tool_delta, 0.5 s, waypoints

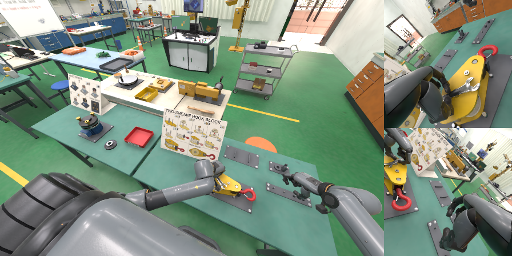R 465 633 203, -1 100 1, -21 -1 98, 14, tips 17 25 108, 26 68 109, 6 43 75, -13 40 67. L 135 705 292, -1 100 -3, -75 -3 -66, 1, tips 17 -32 108, 25 -55 109, 6 -44 67, -13 -41 60. Base. Camera 1577, 0 73 68, 100 0 0

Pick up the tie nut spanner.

R500500500500500500501t500500500i500500500m500500499r500500500 L500500500500500500504t500503500i500498500m500500500r500500500 B500500500
